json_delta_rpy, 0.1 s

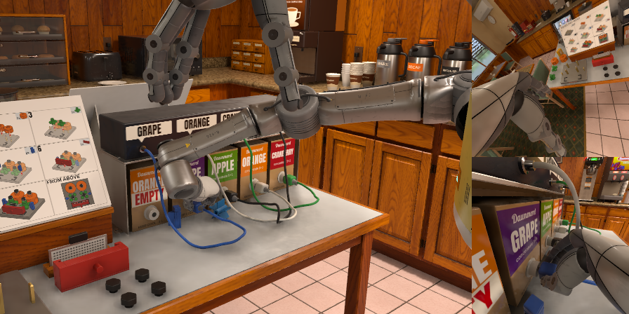R 760 -287 54, 36 -46 -81, -56 -80 20, 23, tips 15 30 134, 25 69 135, 7 69 135, -11 47 60. L 429 493 508, 0 0 -100, -100 0 0, 104, tips 9 10 133, 25 -112 135, 7 -113 135, -11 -113 131. Base. Camera 293 935 580, 27 -92 -28, -96 -28 2

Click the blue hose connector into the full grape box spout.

{"right": {"position": {"x": 2.7, "y": -1.8, "z": -0.5}, "grip": 0.09, "thumb": {"thumb_x": 1.0, "thumb_y": 0.0, "thumb_z": -1.0}}}
